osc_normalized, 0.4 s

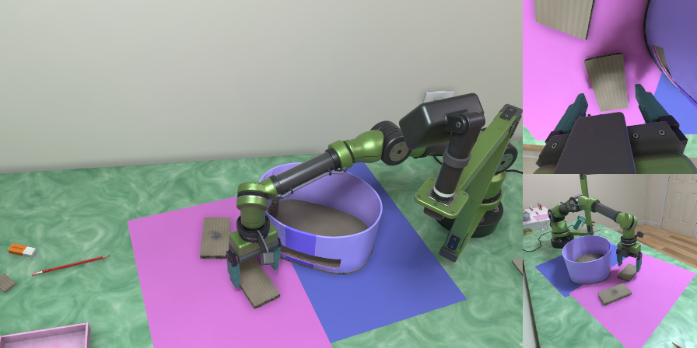R 297 523 47, -6 3 -100, -37 -93 0, 88. Camera -122 1076 971, 44 -60 -67, -79 -61 2

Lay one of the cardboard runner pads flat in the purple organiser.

[0.010, 0.002, -0.164, 0.000, 0.000, 0.000, -0.88]
